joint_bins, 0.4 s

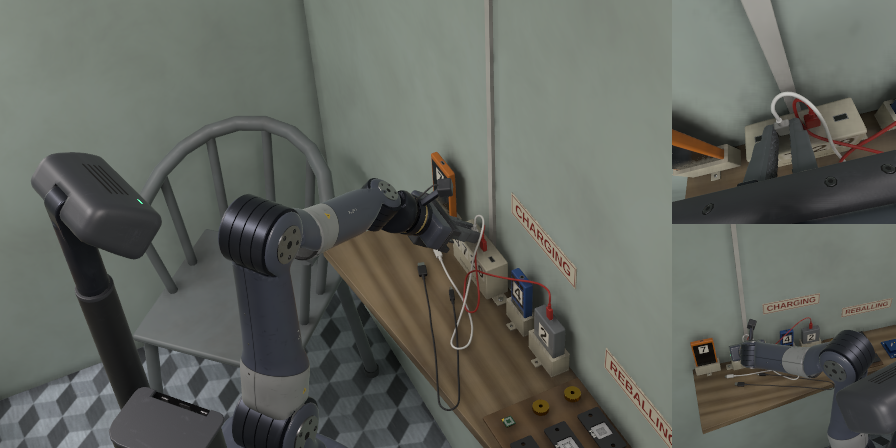R joints 5 14 103 -57 32 77, 531 -142 96, 58 -50 -64, -65 -76 0, 15. Torso joints 364. Base. Camera -796 -705 1475, 62 39 -68, 44 -89 -11

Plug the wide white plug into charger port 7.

128 128 128 128 127 128 69 128 128 128 128
